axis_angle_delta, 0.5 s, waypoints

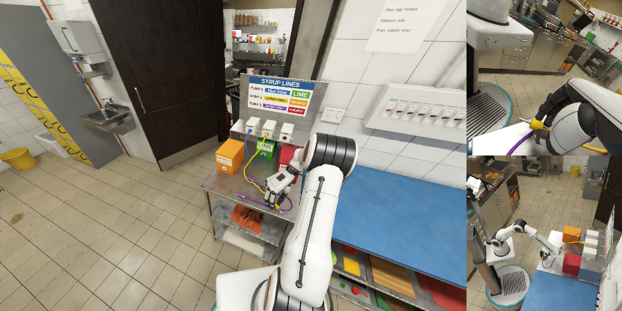R 473 -152 48, -16 3 -99, -22 97 7, 13, tips 22 49 176, 34 85 178, 8 83 177, -14 61 79, -31 59 72. Base. Camera 25 143 795, 76 -10 -64, -14 -99 0

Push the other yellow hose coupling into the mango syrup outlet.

position: 0.0 0.1 0.0; rotation: -0.91 0.38 0.15 0.1; gripper: 0.0; thumb: 0.1 1.4 -0.5; index: -0.2 -0.9 -0.3; middle: 0.0 -0.6 -0.3; ring: 0.0 0.0 0.0; little: 0.1 0.0 0.0
base: 3.7 14.8 -13.6
